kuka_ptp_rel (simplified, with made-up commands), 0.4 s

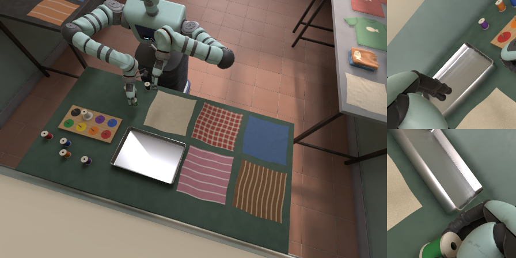R joints 117 40 -87 105 -142 86 -118, 551 35 867, 0 0 -100, 98 20 0, 24, tips 13 20 104, 18 57 105, 4 56 106. L joints 106 74 -50 128 122 -120 117, 486 162 1013, 0 0 -100, -100 0 0, 81, tips 13 10 103, 18 -89 104, 3 -89 105. Torso joints 118. Base. Camera 1029 430 1754, -42 -4 -91, -26 96 8

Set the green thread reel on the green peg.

R: PTP_REL {A1 0.60, A2 7.13, A3 0.82, A4 -1.40, A5 4.51, A6 -1.86, A7 -5.88}
R: GRIP(9.2)
